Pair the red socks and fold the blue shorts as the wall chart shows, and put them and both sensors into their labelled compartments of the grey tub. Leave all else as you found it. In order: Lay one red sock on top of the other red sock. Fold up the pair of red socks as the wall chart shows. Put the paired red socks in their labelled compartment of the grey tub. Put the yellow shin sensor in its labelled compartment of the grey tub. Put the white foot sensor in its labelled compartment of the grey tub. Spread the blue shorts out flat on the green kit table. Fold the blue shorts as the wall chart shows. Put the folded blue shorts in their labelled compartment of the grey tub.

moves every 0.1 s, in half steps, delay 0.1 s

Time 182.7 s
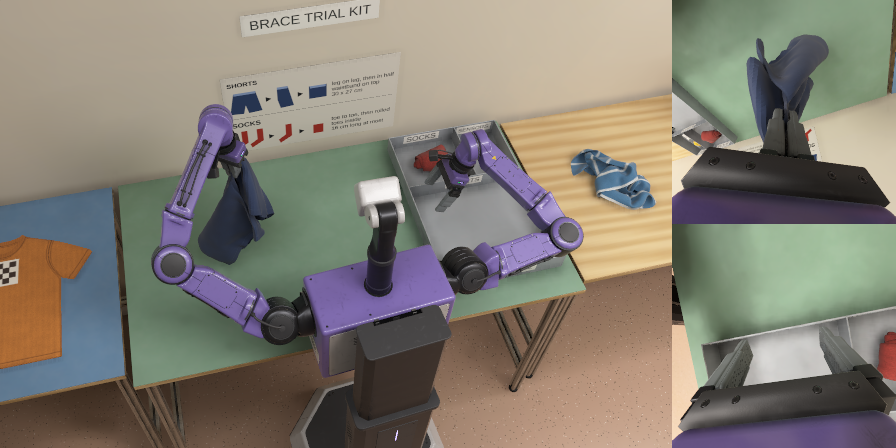C554 R579901569459591491479500598094e657879517 L442846545508598519408500539007e411841471

L539456509
L533462508507500496500
L528470506e513490513
L518480503e508496509
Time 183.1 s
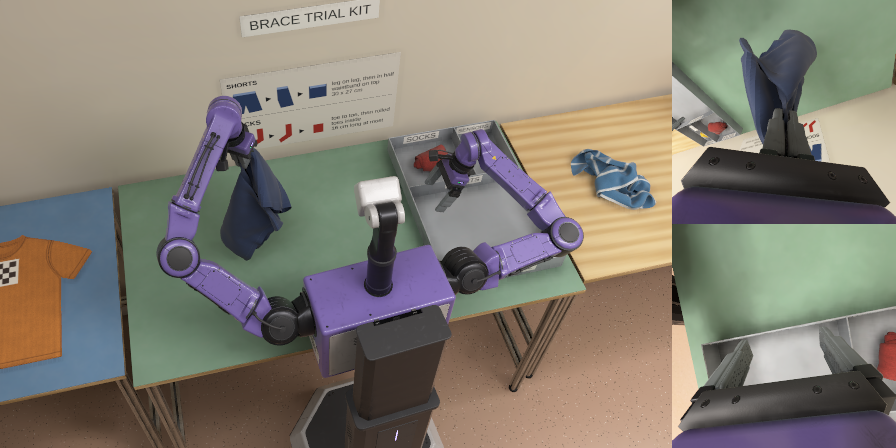C554 R579901569459591491479500598094e657879517 L448839547510597523408500539007e415836473

hold
hold
hold
L500498500
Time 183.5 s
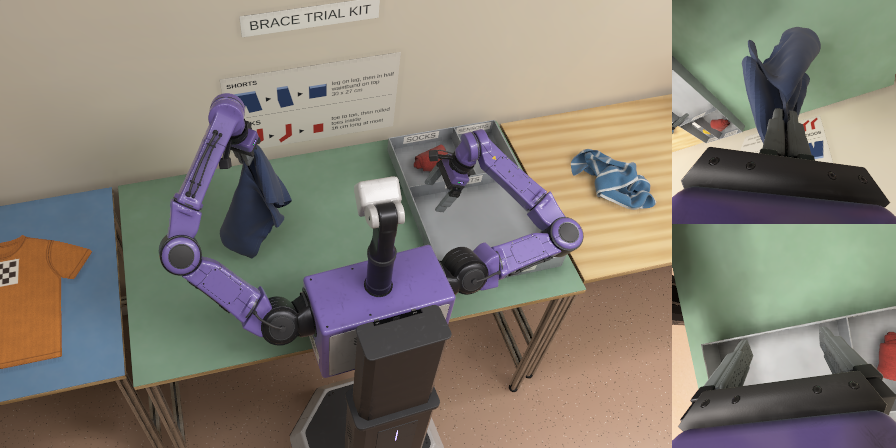C554 R579901569459591491479500598094e657879517 L449838547510597523408500539007e416836474

hold
hold
hold
hold
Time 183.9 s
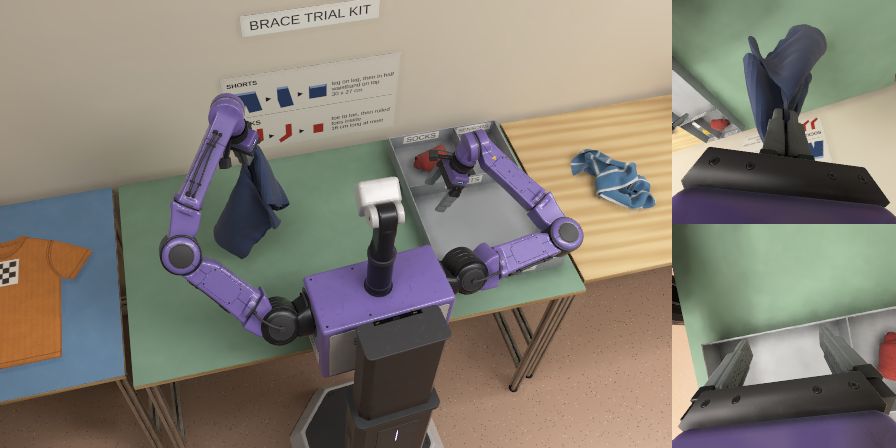C554 R579901569459591491479500598094e657879517 L449838547510597523408500539007e416836474

hold
hold
hold
hold
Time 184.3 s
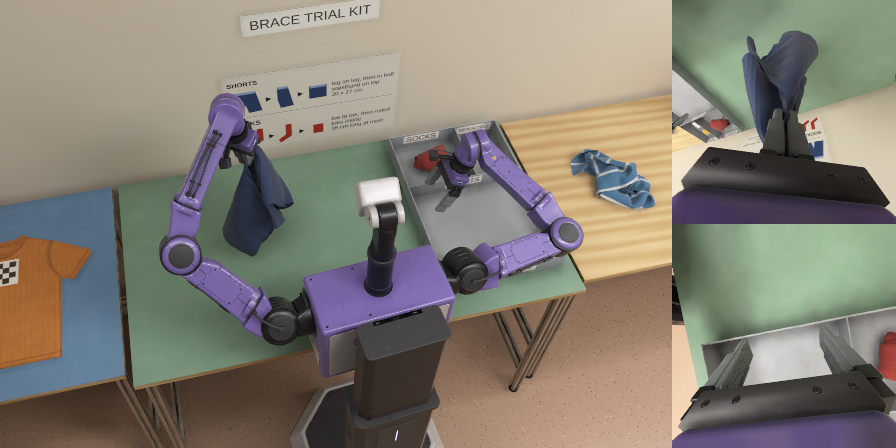C554 R579901569459591491479500598094e657879517 L449838547510597523408500539007e416836474

hold
hold
hold
hold
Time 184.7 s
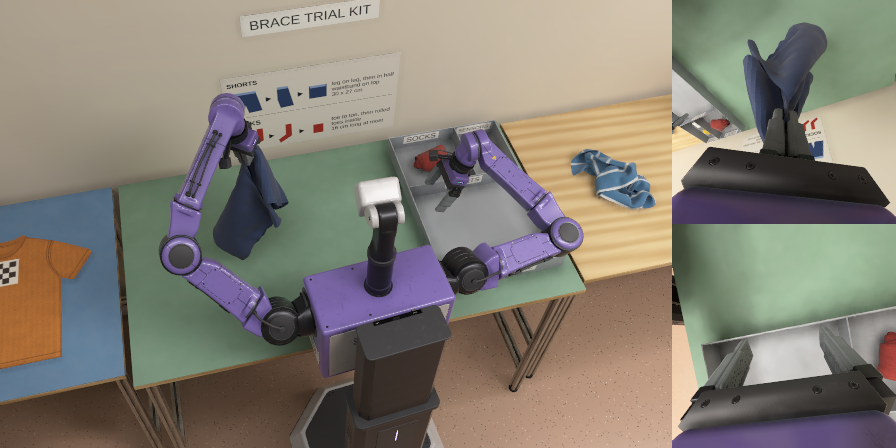C554 R579901569459591491479500598094e657879517 L449838547510597523408500539007e416836474

hold
hold
hold
hold
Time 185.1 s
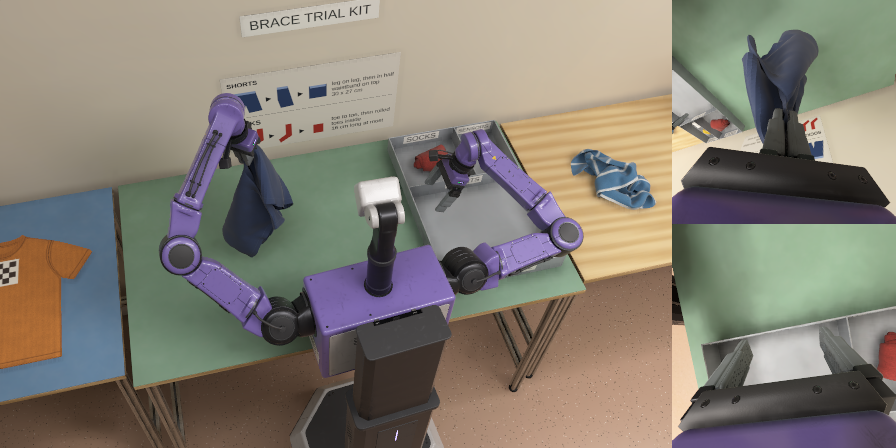C554 R579901569459591491479500598094e657879517 L449838547510597523408500539007e416836474

hold
hold
hold
hold
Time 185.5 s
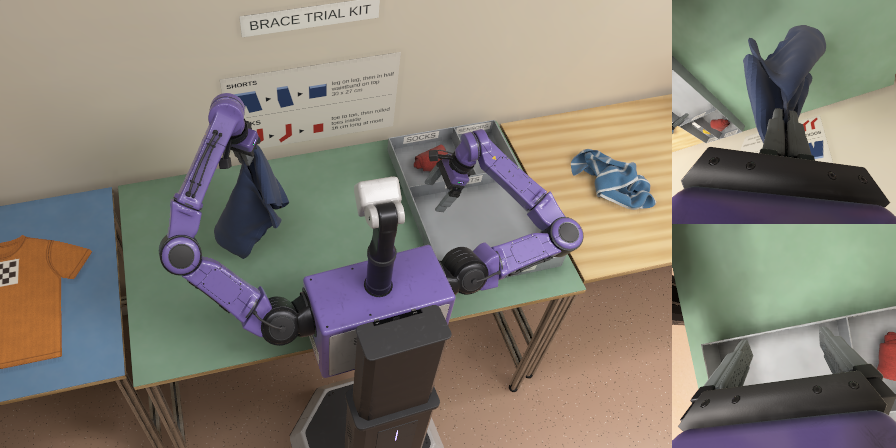C554 R579901569459591491479500598094e657879517 L449838547510597523408500539007e416836474

hold
hold
hold
hold
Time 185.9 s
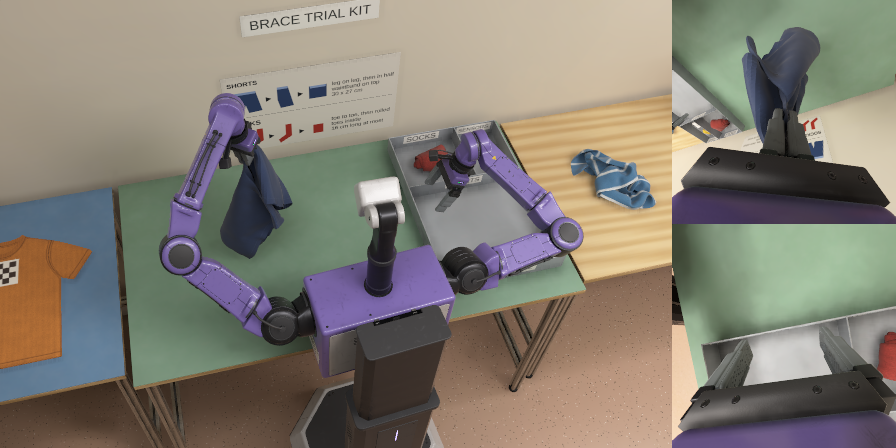C554 R579901569459591491479500598094e657879517 L449838547510597523408500539007e416836474

hold
hold
hold
hold
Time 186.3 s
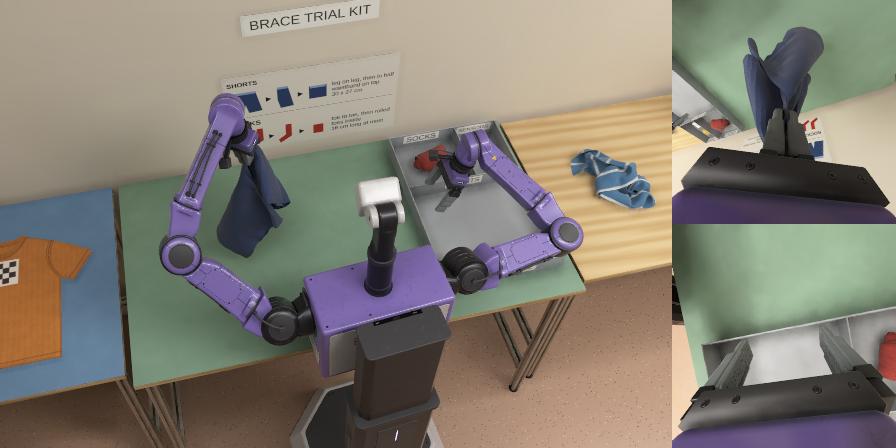C554 R579901569459591491479500598094e657879517 L449838547510597523408500539007e416836474

hold
hold
hold
hold
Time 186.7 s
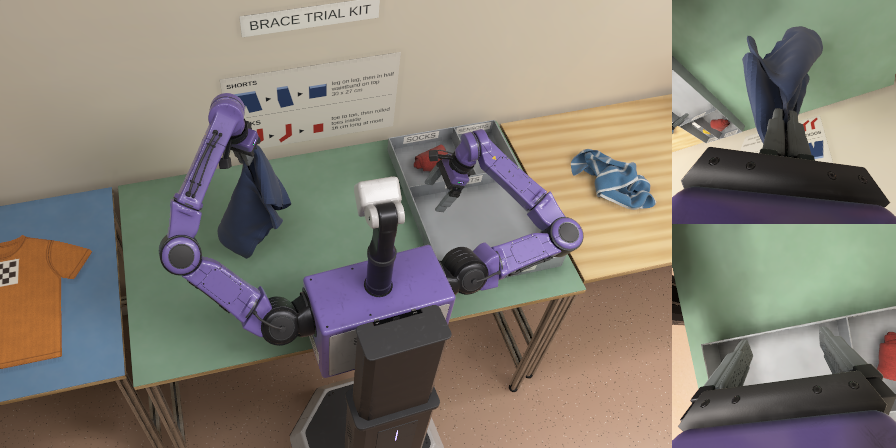C554 R579901569459591491479500598094e657879517 L449838547510597523408500539007e416836474

hold
hold
hold
hold
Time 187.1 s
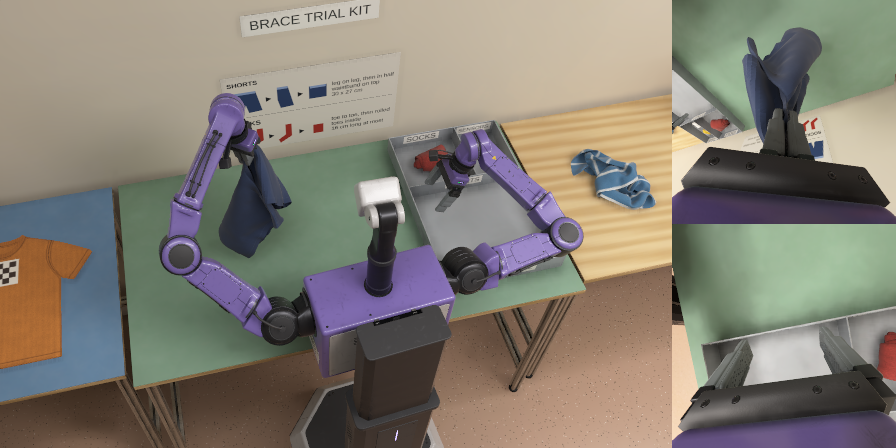C554 R579901569459591491479500598094e657879517 L449838547510597523408500539007e416836474

hold
hold
hold
hold
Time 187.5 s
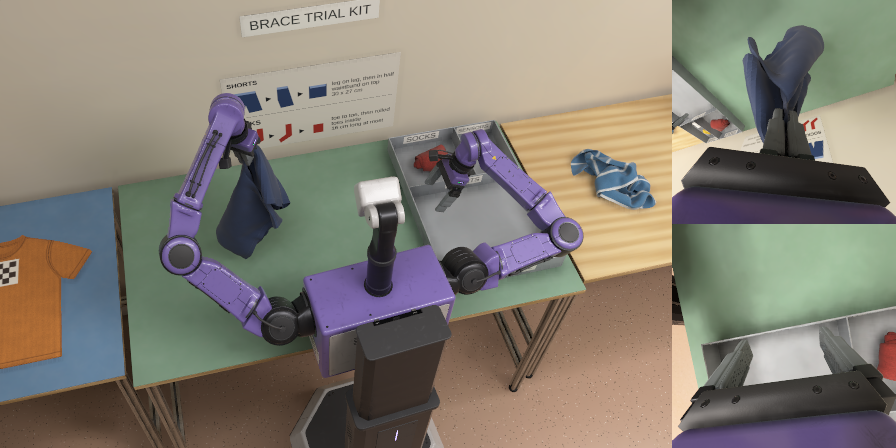C554 R579901569459591491479500598094e657879517 L449838547510597523408500539007e416836474

hold
hold
hold
hold
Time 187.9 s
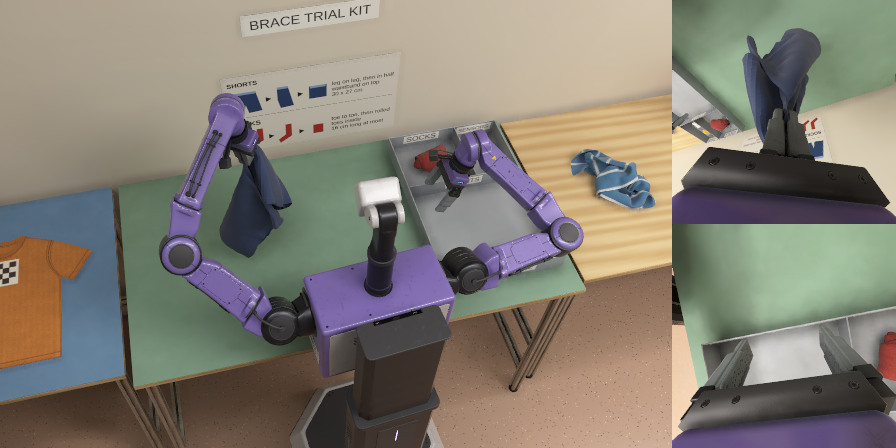C554 R579901569459591491479500598094e657879517 L449838547510597523408500539007e416836474

hold
hold
hold
hold
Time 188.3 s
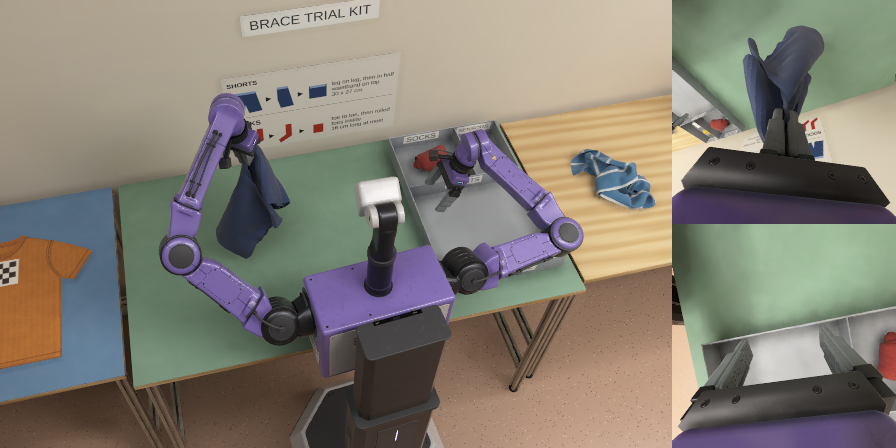C554 R579901569459591491479500598094e657879517 L449838547510597523408500539007e416836474

hold
hold
hold
hold
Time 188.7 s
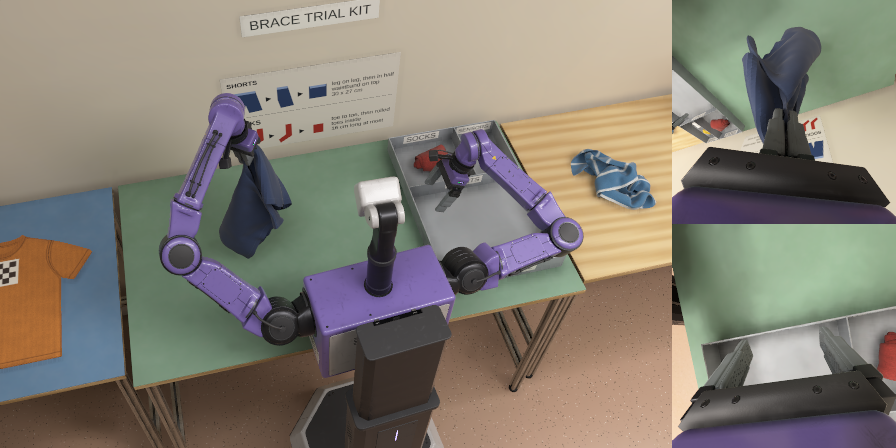C554 R579901569459591491479500598094e657879517 L449838547510597523408500539007e416836474

hold
hold
hold
hold
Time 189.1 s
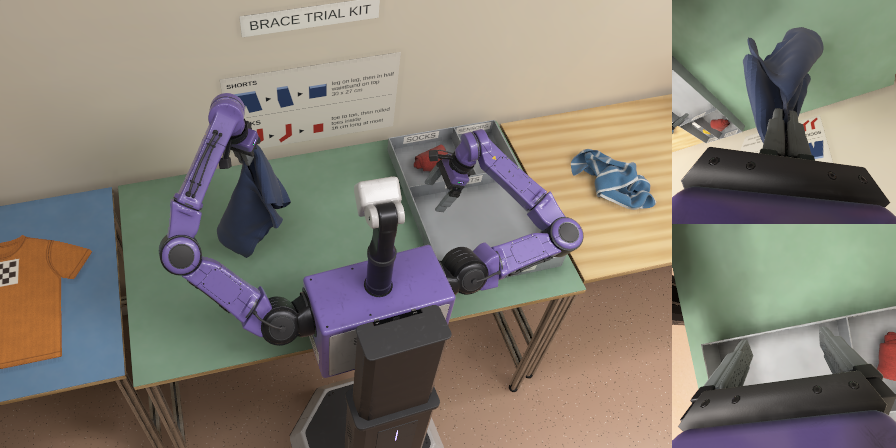C554 R579901569459591491479500598094e657879517 L449838547510597523408500539007e416836474

hold
hold
hold
hold
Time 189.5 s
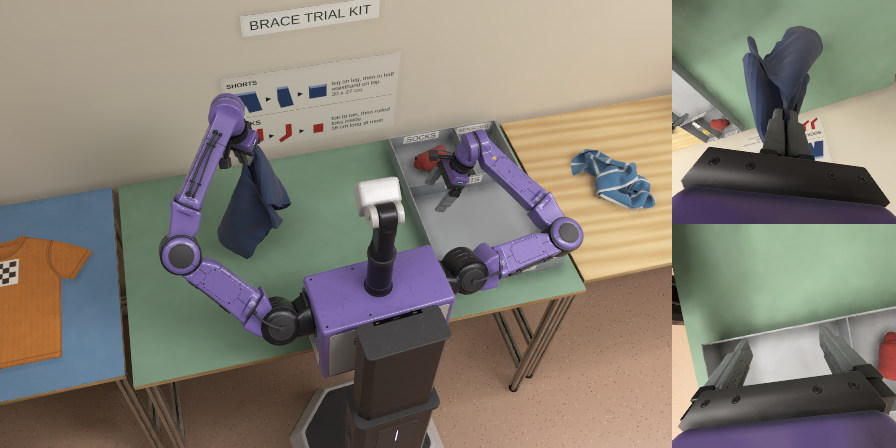C554 R579901569459591491479500598094e657879517 L449838547510597523408500539007e416836474

hold
hold
hold
hold
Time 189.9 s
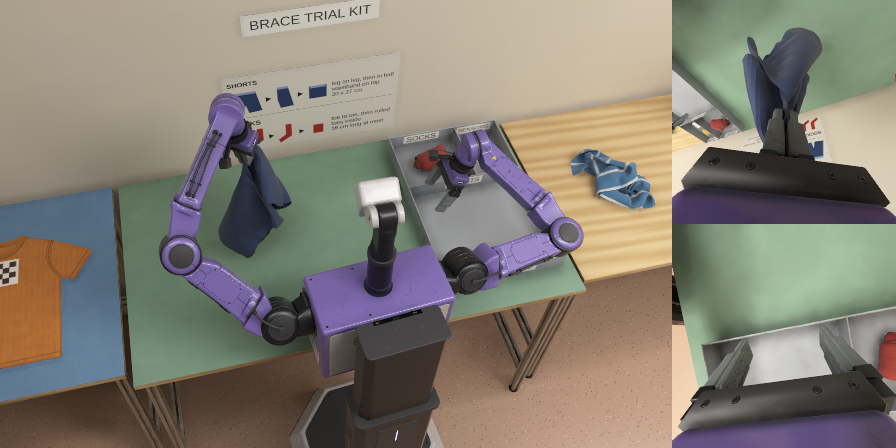C554 R579901569459591491479500598094e657879517 L449838547510597523408500539007e416836474

hold
hold
hold
hold
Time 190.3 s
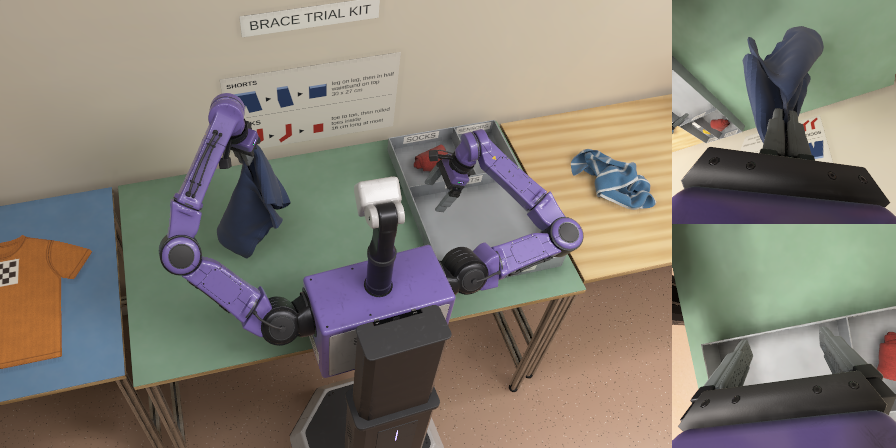C554 R579901569459591491479500598094e657879517 L449838547510597523408500539007e416836474

hold
hold
hold
hold
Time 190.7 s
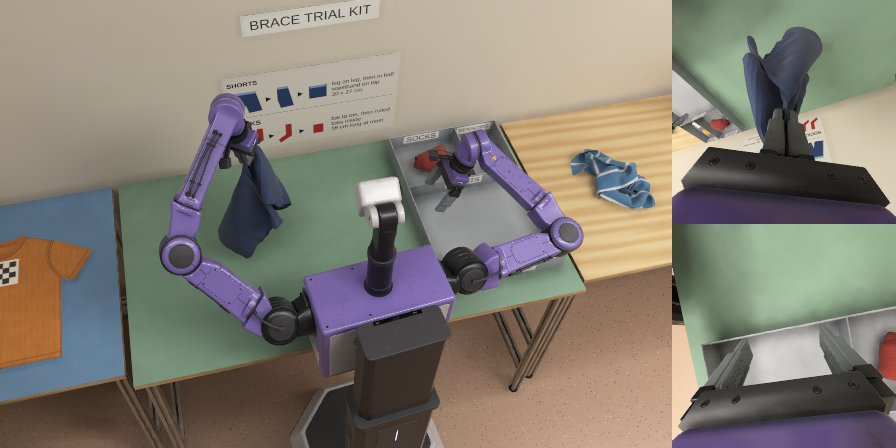C554 R579901569459591491479500598094e657879517 L449838547510597523408500539007e416836474

hold
hold
hold
hold
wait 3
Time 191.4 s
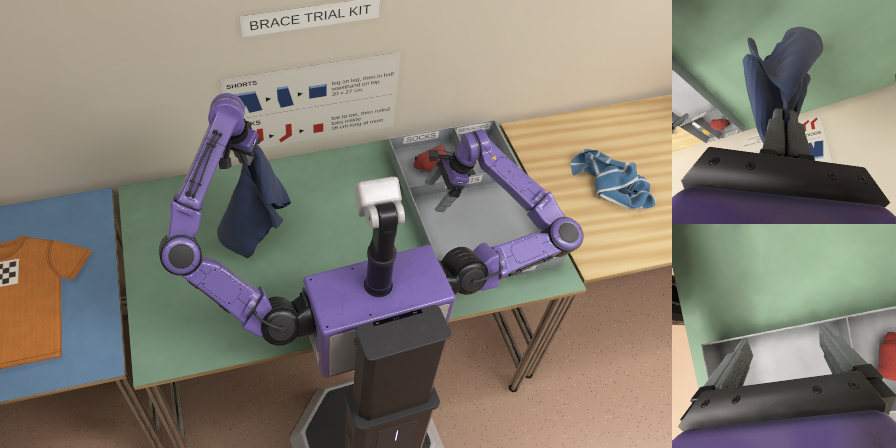C554 R579901569459591491479500598094e657879517 L449838547510597523408500539007e416836474

hold
hold
hold
hold
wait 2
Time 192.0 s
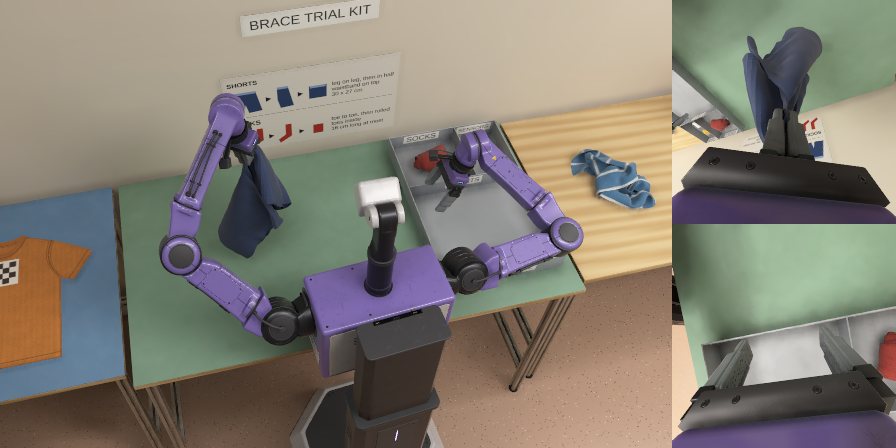C554 R579901569459591491479500598094e657879517 L449838547510597523408500539007e416836474

hold
R487498498500500504500
R473498498500502507497
R456496494500504512500
R445494494500506514496
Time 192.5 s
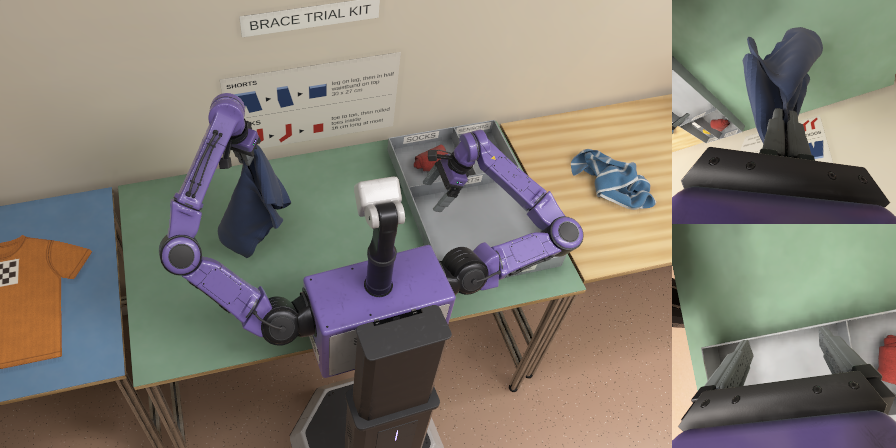C554 R577901569456590491480500598091e657879517 L449838547510597523408500539007e416836474

R434492492501506516500
R428492493500508519497
R418492492498508520500
R412490491499510522497
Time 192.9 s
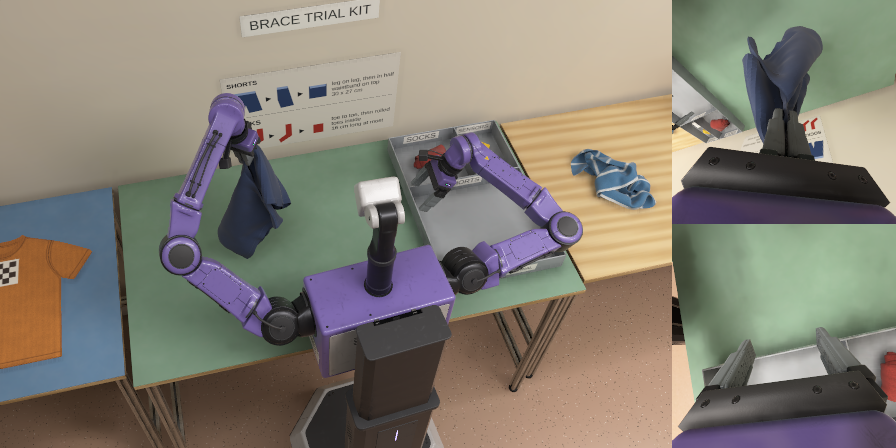C554 R566900568449586493483498599086e656876518 L449838547510597523408500539007e416836474

R405488491499510524500
R399488490500512526497
R395488490499512529500
R391486492499512529497
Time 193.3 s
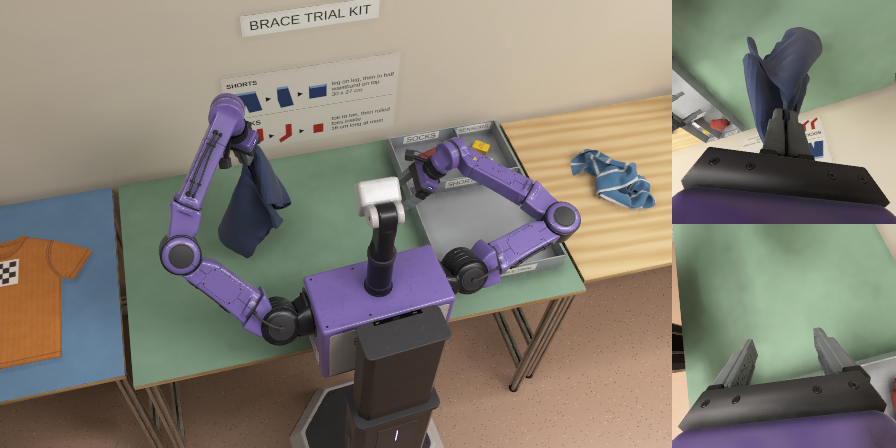C554 R551899566438578496489497599080e654870522 L449838547510597523408500539007e416836474

R390486490500512531500
R388484490500512531496 L500498500502500499500
R388486490500512531500
R388484490500512531497
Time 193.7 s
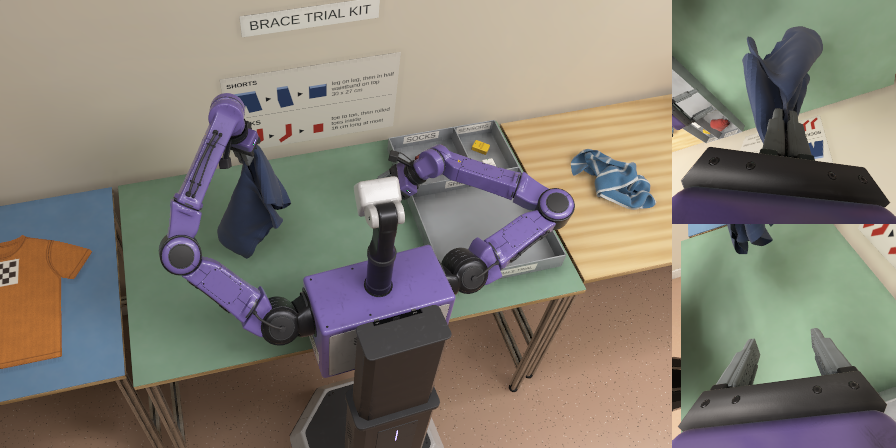C554 R533897565427568500496496600073e649862527 L449838547510597524408500539007e416836474

R390486490499512529500
R390484490499512529500
R395486490501510528500
R398484491501510528495
